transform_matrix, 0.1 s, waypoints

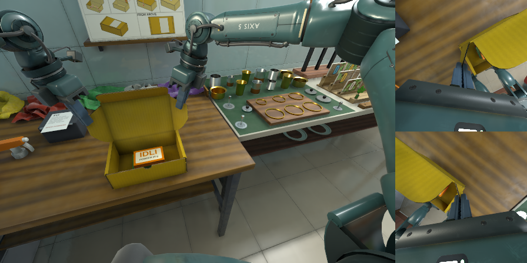R 548 -125 174, 12 27 -95, 71 -70 -11, 3. L 546 134 177, 3 -17 -99, -70 -71 10, 2. Base. Camera 109 -28 438, 72 -25 -64, -33 -95 0
right matrix: 0.695 0.709 0.119 0.548 0.663 -0.696 0.274 -0.125 0.278 -0.112 -0.954 0.174; gripper: 0.003
left matrix: 0.713 -0.700 0.027 0.546 -0.688 -0.707 -0.166 0.134 0.135 0.100 -0.986 0.177; gripper: 0.002
base: 0.000 0.000 0.000

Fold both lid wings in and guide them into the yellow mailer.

right matrix: 0.698 0.705 0.124 0.549 0.659 -0.701 0.271 -0.127 0.278 -0.108 -0.954 0.174; gripper: 0.005
left matrix: 0.716 -0.698 0.024 0.547 -0.687 -0.709 -0.159 0.137 0.128 0.098 -0.987 0.175; gripper: 0.000
